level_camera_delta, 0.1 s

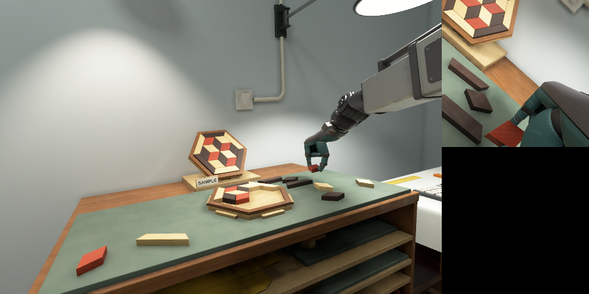R 305 179 757, -4 99 10, -43 -11 90, 13, tips 15 20 122, 16 64 123, 7 32 76, -8 29 69, -17 30 59. Base. Camera 1077, -1 13 99, 100 6 0

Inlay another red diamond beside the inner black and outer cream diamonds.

R453500474502501501487t501513497i501490498m500499497r500499497l500500499 B500500500
